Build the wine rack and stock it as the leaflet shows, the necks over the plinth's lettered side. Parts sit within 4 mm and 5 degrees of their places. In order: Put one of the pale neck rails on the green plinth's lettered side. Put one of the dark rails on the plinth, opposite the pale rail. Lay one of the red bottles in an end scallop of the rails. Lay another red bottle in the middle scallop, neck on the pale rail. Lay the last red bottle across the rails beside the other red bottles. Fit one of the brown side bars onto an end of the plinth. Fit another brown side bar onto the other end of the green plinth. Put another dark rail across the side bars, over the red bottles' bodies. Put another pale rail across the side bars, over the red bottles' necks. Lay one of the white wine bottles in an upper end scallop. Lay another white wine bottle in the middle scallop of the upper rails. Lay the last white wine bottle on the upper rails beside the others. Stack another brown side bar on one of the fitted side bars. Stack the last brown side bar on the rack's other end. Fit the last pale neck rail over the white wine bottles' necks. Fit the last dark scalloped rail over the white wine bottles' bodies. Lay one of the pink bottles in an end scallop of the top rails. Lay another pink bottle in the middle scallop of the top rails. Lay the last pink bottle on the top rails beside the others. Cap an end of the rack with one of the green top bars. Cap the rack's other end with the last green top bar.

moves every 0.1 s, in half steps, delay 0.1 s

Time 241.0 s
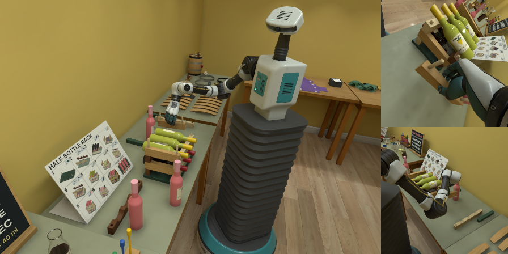C529 R490690602489599512486510401018t516530624i521564625m504562625r487560622l473560610e570648646

R534442416500500504500
R533442419496500506500
R532444417494500507500
R532450417494500507500
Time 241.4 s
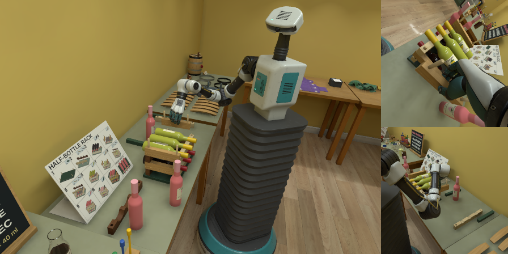C529 R498678584486598511486509401018t516530624i521564625m504562625r487560622l473560610e572656636

R530466422491502505500
R523490431491502504500
R514506454494502502500
R508506477
